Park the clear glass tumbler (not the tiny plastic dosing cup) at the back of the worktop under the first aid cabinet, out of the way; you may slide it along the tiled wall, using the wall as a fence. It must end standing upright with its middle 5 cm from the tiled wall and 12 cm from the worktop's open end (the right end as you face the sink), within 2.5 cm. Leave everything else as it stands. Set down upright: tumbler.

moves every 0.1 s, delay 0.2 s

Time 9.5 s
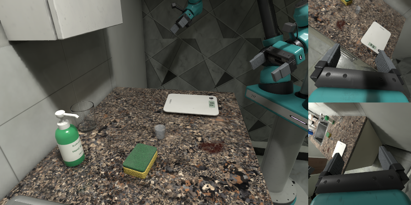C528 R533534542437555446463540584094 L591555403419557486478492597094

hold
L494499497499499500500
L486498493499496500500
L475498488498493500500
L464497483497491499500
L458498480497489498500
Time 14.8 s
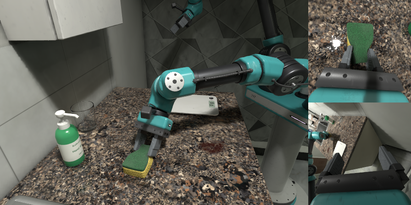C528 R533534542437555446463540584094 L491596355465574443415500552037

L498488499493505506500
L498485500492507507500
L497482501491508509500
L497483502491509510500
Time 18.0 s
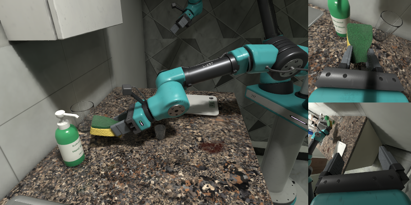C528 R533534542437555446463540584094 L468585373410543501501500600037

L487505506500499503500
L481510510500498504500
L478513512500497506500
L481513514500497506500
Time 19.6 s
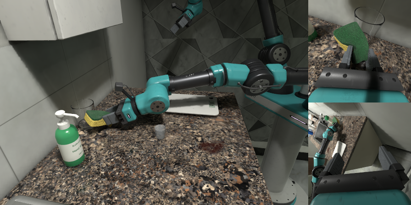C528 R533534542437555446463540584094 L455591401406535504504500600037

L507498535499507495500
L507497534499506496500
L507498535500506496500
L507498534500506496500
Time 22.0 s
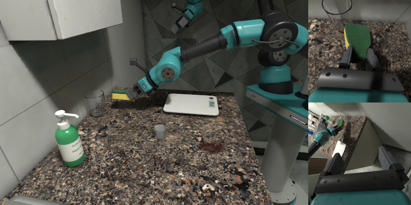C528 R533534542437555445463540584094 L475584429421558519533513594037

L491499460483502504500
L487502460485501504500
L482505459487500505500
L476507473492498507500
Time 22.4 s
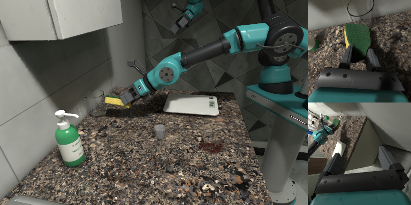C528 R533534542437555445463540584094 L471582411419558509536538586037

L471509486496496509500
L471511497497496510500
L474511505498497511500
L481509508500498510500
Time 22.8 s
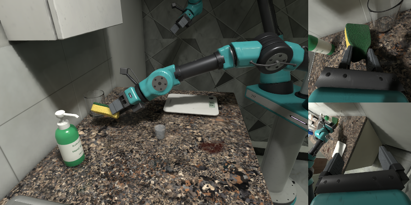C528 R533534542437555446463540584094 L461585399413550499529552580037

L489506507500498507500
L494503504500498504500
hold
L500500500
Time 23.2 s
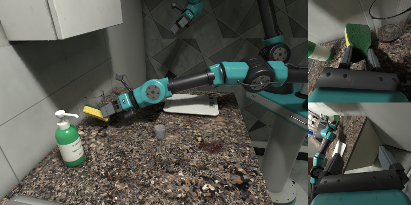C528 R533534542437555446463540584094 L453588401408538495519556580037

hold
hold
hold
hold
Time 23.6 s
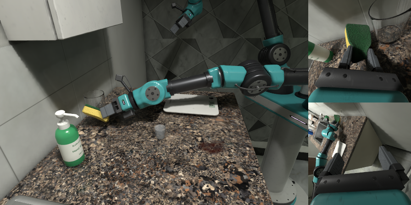C528 R533534542437555446463540584094 L453589401407537495518556581037

L500500508500501500500
L499499515500502500500
L499499519500502499500
L499500518499502499500
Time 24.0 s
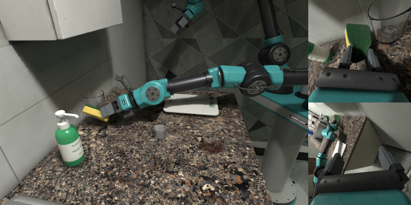C528 R533534542437555446463540584094 L453589402407537495519556580037

L498501521499503499500
L499501524500503499500
L501499527500504497500
L503499529500505496500
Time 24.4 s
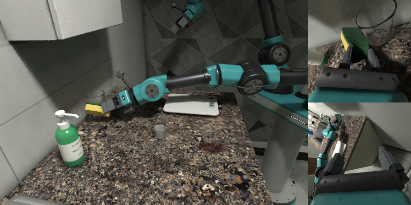C528 R533534542437555446463540584094 L452589411408538498522557579037

L505498529500506495500
L506498528500505496500
L506497527500505497500
L506498529499505497500
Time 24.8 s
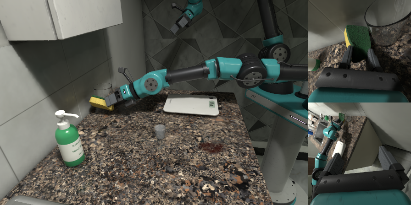C528 R533534542437555446463540584094 L453589423410543504531556577037

L506498529499504497500
L506499527500504497500
L505498524500504498500
L504500520500503499500
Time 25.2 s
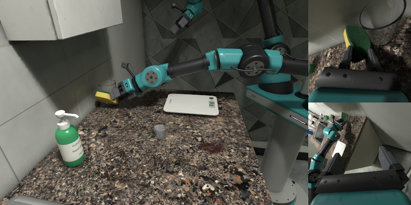C528 R533534542437555446463540584094 L456588435413547510538555575037

L503500515500502499500
L502499510500502499500
L502500506
hold
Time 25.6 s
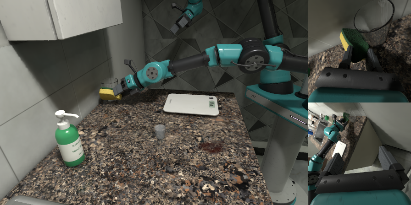C528 R533534542437555446463540584094 L458587444414549513542554573037

hold
L500500500500500500500
hold
hold
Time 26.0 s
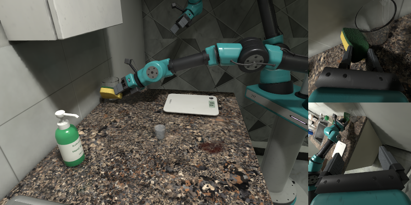C528 R533534542437555446463540584094 L458587445414550514543554572037

hold
hold
L500500495
L499500491
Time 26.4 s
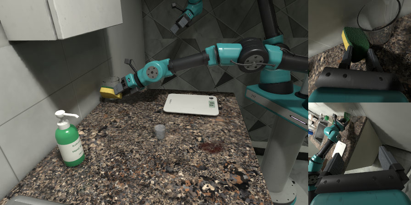C528 R533534542437555446463540584094 L458587445414550514543554572037

L500498489503500500500
L502496488507499501500
L505492482511498502500
L507490476514498502500
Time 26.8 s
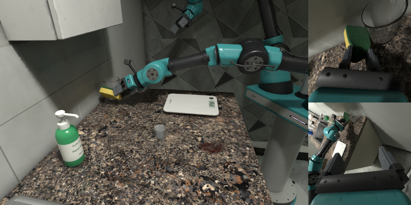C528 R533534542437555446463540584094 L458587442414550515543553573037

L507489472515497503500
L507489472515495505500
L509488471515494505500
L509489470514493505500
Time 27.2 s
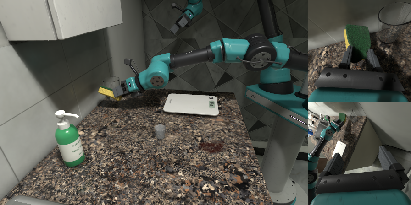C528 R533534542437555445463540584094 L460583432412543521539539584037

L509488468514491505500
L510490468513489505500
L511490469511488504500
L511491469510487503500
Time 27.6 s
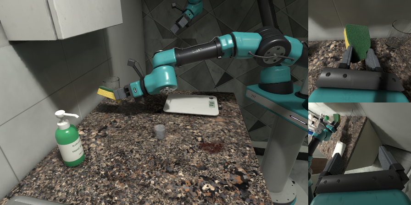C528 R533534542437555445463540584094 L464578419407531518526522594037

L511492468509486502500
L511494469509486501500
L512495470508486500500
L511495472506486499500
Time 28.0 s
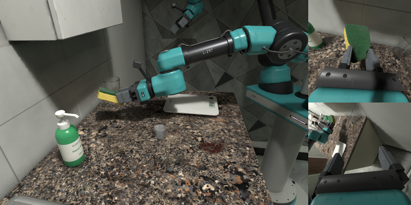C528 R533534542437555445463540584094 L468574405403525503505507600037

L511496472506486497500
L513497470506485495500
L514498466507484494500
L513500469506486494500
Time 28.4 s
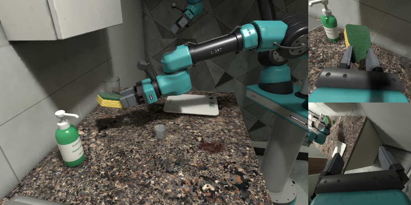C528 R533534542437555445463540584094 L472572392405527486484497599037

L514503469506486493500
L514504471506486493500
L514507470506486492500
L514509472506487491500
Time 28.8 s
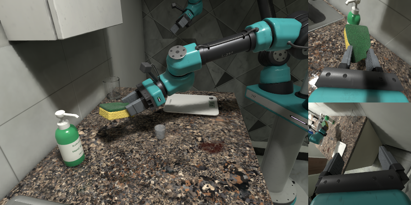C528 R533534542437555445463540584094 L478572378414538467461491592037

L514513473506488490500
L513517474506488490500
L512521478506488490500
L511525481506489489500
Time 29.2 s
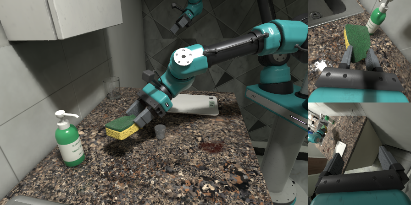C528 R533534542437555445463540584094 L484576365428553455442490581037

L509526487505490490500
L507526491504491491500
L504523495503493492500
L503520496502494494500
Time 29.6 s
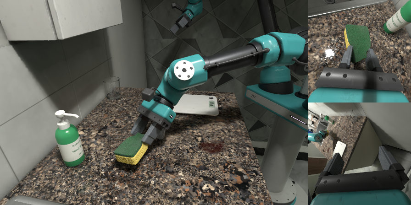C528 R533534542437555446463540584094 L489586357446567450428494569037

L502515498501495496500
L501510499501496497500
L500507500
L500503500500499499500
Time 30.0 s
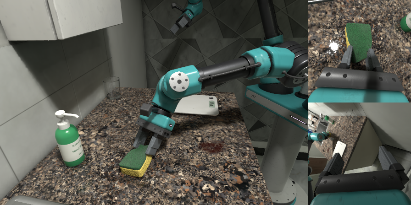C528 R533534542437555446463540584094 L491595355457573447422499562037

hold
hold
L500502500500500500540
L500502500500500500540
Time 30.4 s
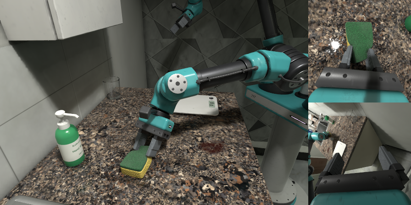C528 R533534542437555446463540584094 L491596355460574447420500560037

L500501500500500500540
L500500500500500500539
hold
hold
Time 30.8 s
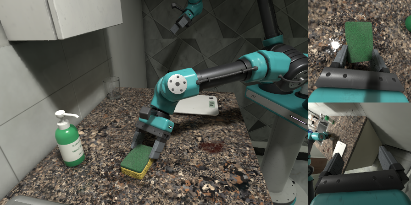C528 R533534542437555446463540584094 L491596355460574447420500560063

hold
hold
hold
L502494503
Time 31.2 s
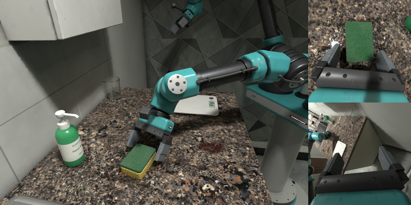C528 R533534542437555446463540584094 L491596355460574447420500560093

L505485506
L508473511500501500500
L510465515500502500500
L512460518499504501500
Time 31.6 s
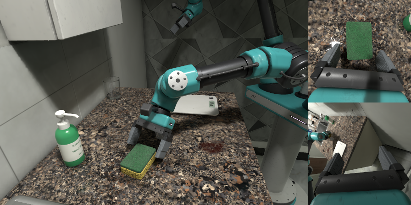C528 R533534542437555446463540584094 L492593356459574447420500560093

L513457520499508501500
L513459521498510501500
L513460522498511502500
L512467518499509502500
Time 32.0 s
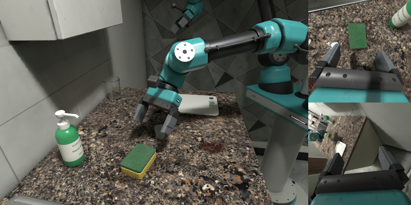C528 R533534542437555445463540584094 L497577364455573449425500566093

L510475514499505501500
L506487509
L503495504
L500500500
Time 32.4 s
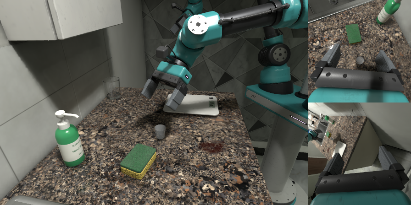C528 R533534542437555445463540584094 L502562372447571453434500575093

hold
hold
hold
hold
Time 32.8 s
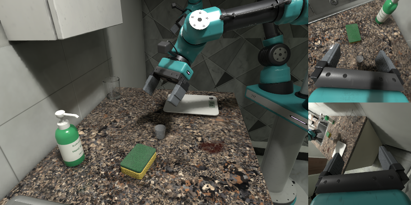C528 R533534542437555446463540584094 L503561372447571453434500575093

hold
hold
hold
hold
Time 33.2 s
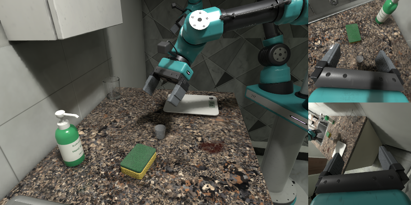C528 R533534542437555446463540584094 L503561372447571453434500575093

hold
hold
hold
hold
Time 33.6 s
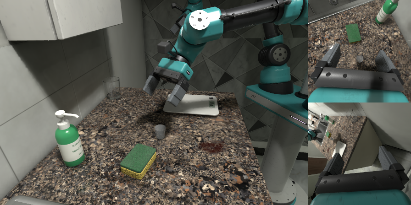C528 R533534542437555446463540584094 L503561372447571453434500575093

done
